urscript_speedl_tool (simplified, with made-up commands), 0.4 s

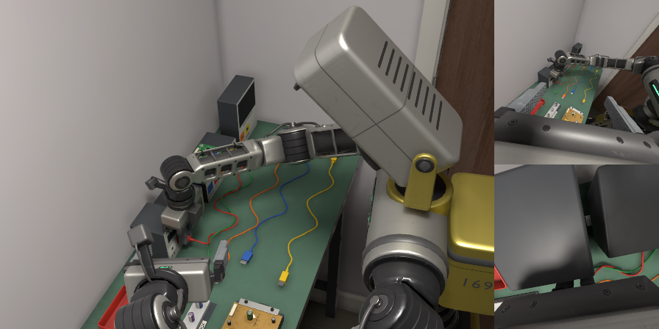R -208 1025 919, -5 100 2, 37 0 93, 11. L -134 671 572, 9 43 90, 100 -8 -6, 110. Base. Camera 1071, -4 66 75, 100 6 0

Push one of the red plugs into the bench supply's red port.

right: speedl(in_tool([-0.002, 0.000, -0.001, 0.00, 0.00, 0.00]), a=5)
right: rq_move(204)
left: speedl(in_tool([0.000, 0.000, 0.000, 0.00, 0.00, 0.00]), a=5)
left: rq_move(0)
set_base([0.000, 0.000, 0.000])
